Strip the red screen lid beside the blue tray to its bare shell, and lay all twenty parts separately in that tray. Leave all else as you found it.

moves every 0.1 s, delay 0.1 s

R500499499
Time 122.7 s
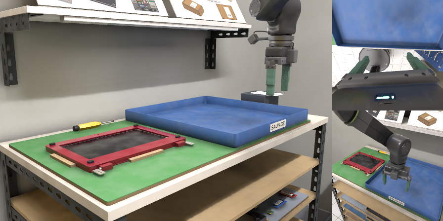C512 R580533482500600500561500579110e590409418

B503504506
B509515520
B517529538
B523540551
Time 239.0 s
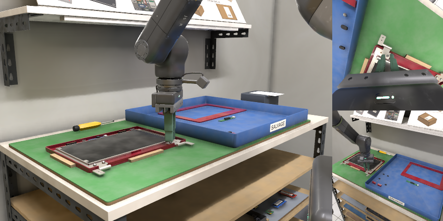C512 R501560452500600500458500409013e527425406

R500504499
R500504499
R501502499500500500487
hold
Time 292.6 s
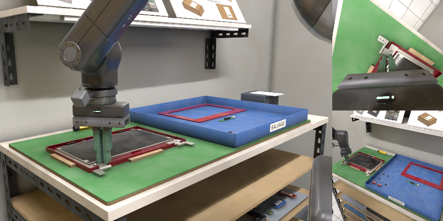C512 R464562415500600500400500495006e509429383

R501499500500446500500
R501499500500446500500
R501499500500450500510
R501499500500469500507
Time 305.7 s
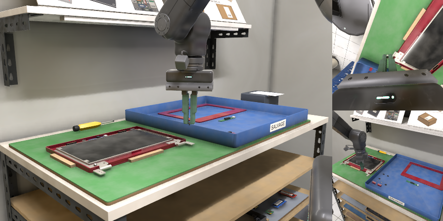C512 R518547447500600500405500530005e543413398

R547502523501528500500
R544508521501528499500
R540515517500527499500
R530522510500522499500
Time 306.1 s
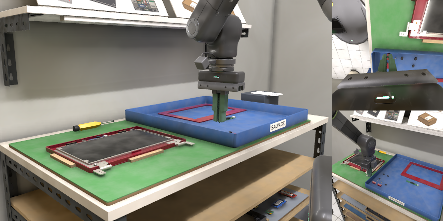C512 R537550456500600500426500568005e550414407

R520526503501516500500
R510524498501508500500
R503518496
R500510497500500500500
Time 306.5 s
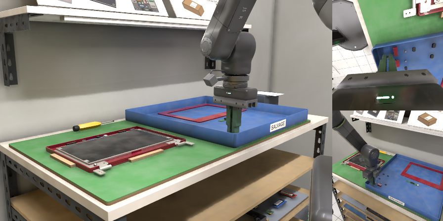C512 R543561456500600500437500578005e549419415

R500504498500500500510
R500501499500500500508
hold
hold
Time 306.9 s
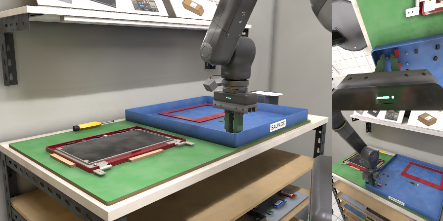C512 R543562456500600500437500578015e548420415

hold
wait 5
R500499498
hold
R500499498
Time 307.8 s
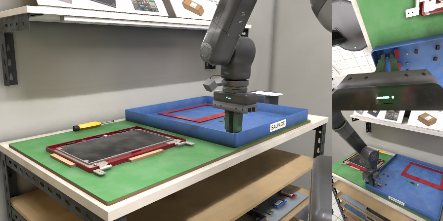C512 R543562456500600500437500578013e548420415

hold
hold
R499492500
R497484500500501500500
R492478498500505500500
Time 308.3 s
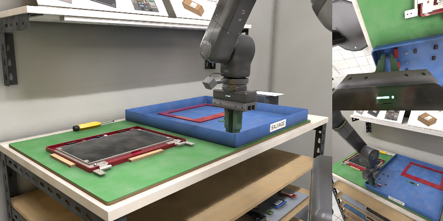C512 R542559456500600500438500578013e549418413

R486474496500511500500
R477476491500518500500
R469482485500523500500
R463489480500525500500
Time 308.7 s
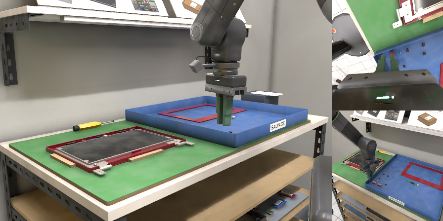C512 R532549453500600500460500592013e548413403

R459494477500525500500
R456498475500525500500
R454501474500526500500
R454504473500526501500
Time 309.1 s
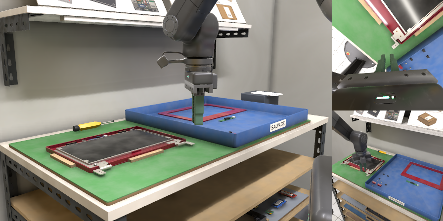C512 R513548442501600500498500600013e539414396

R455506473500525501500
R456507473500525501500
R455508473500526501500
R456509473499526501500
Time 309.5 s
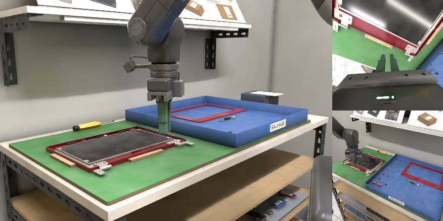C512 R492551430500600501536499593013e528417390

R456509473499525501500
R457510473500525500500
R459510474500526500500
R462509477500526501500
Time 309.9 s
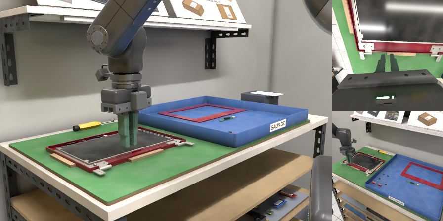C512 R472556419501600500569499572013e516423384

R467508480500524501500
R476507484500520501500
R484505489500514501500
R492502495500507501500
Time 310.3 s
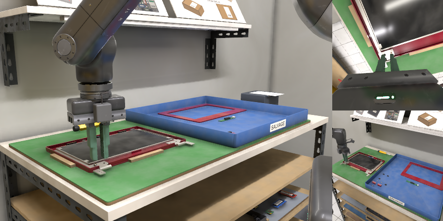C512 R461559412500600501588499548013e509428380

hold
R501499500
R501499500499500500500
hold
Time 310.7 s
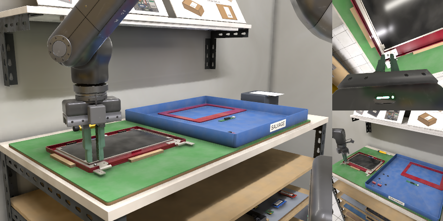C512 R460559411500600500588500547013e509428380

hold
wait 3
R502499500
hold
hold
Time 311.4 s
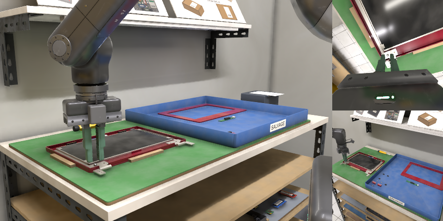C512 R460559412500600500588500547013e509428380

hold
R501505501
R501509501
R500507500
R501502499
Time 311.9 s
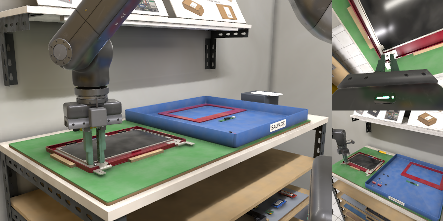C512 R460562412500600500588500547013e508430381

hold
hold
R500499500500501500487
hold
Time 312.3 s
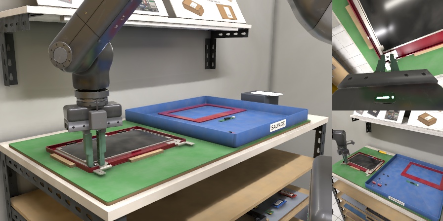C512 R460562412500600500589500546013e508430380

R501500500
hold
hold
hold
R501500500500477500500
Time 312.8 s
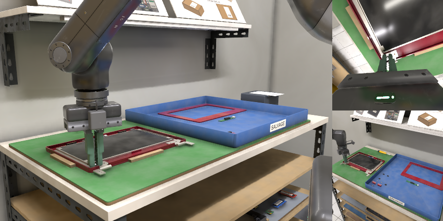C512 R460562412500600500589500546006e508430381

R501500500500453500500
R501500500500446500500
R501500500500446500500
R501500500500446500500
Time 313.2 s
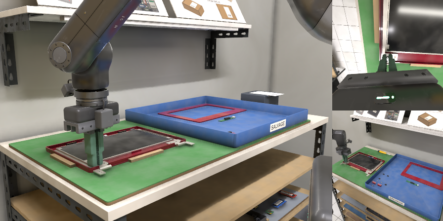C512 R460562412500600500542500591006e507430380

R501500500500446500500
R501500500500446500500
R501500500500446500500
R501500500500446500500
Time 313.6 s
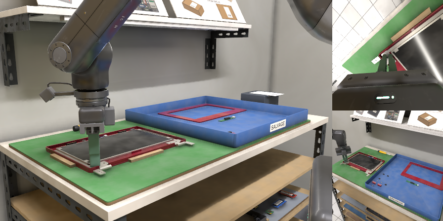C512 R460562412500600500461500592006e508430380

R501500500500446500500
R501500500500446500500
R501500500500446500500
R501500500500446500500
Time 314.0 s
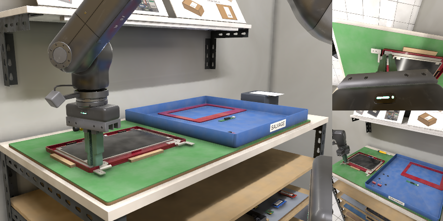C512 R460562412500600500406500534006e508430380

R501500500500446500500
R501500500500446500500
R501500500500446500500
R501500500500446500500
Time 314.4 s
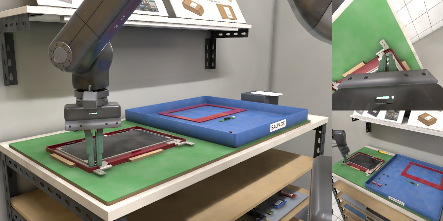C512 R460562412500600500412500453006e508430380

R501500500500450500510
R501500500500469500507
R501500500500489500500
hold
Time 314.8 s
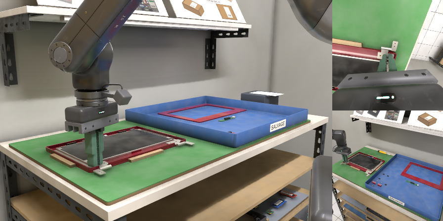C512 R460562412500600500453500412014e508430380

hold
hold
hold
hold
R500495500500523500500
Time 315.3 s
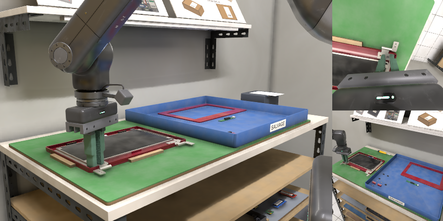C512 R460562412500600500453500412013e508430380

R500492500500546500500
R501494500500553500500
R501498500500554500500
R501500500500554500500
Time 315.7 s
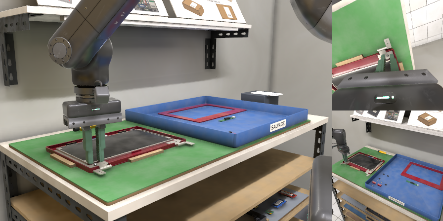C512 R460560412500600500405500468013e509429380

R501500500500554500500
R501499500500554500500
R501499500500554500500
R501499500500554500500
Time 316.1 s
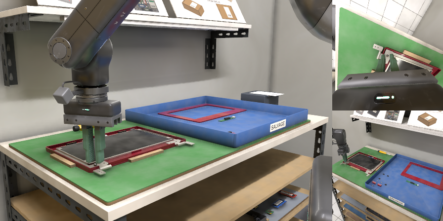C512 R460560412500600500413500549013e509429380

R501500499500554500500
R501500499500554500500
R501499500500554500500
R501499500500554500500
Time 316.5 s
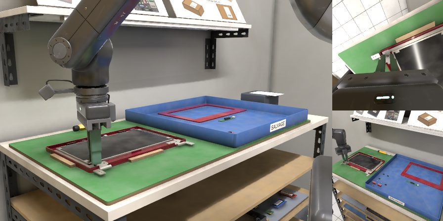C512 R460560412500600500477500597013e509429380

R500499500500554500500
R500500500500554500500
R501500500500554500500
R501502500500554500500
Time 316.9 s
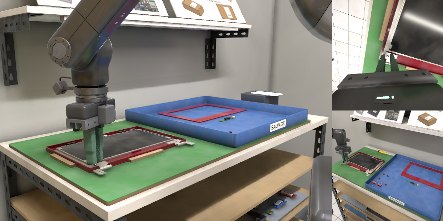C512 R460560412500600500557500582013e508429380

R501504500500550500500
R501504499500531500500
R501502499500511500487
hold
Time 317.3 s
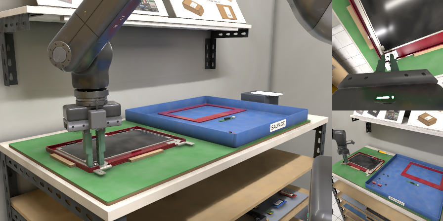C512 R460562412500600500589500546013e507430380

hold
hold
hold
hold
R501499500500476501500
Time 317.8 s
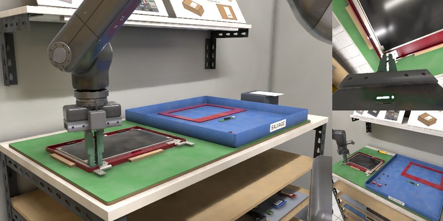C512 R460562412500600500589500546006e507430380

R501499500500453501500
R501499500500447500500
R501499500501447500500
R501499500501446500500
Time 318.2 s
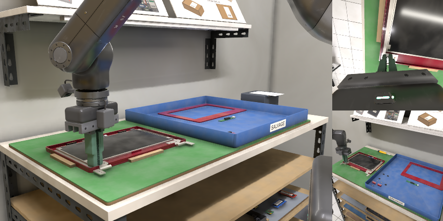C512 R460562412500600500532500595006e508430380

R501499500500446500500
R501499500500446500500
R501499500500445500500
R501499500500446500500
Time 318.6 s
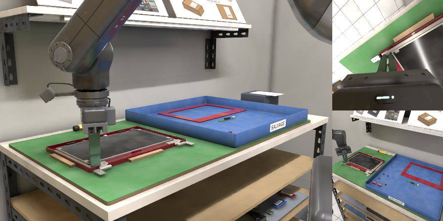C512 R460562412500600500451500587006e508430381

R501499500500446500500
R501499500501446500500
R501499500501446500500
R501499500500446500500
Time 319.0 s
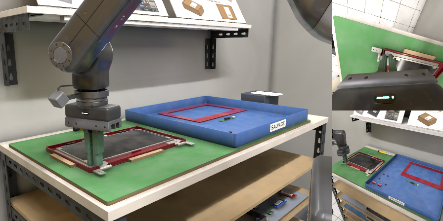C512 R460562412500600500403500523006e508430380

R501499500500446500500
R501499500500446500500
R501499500500446500500
R501499500500446500500
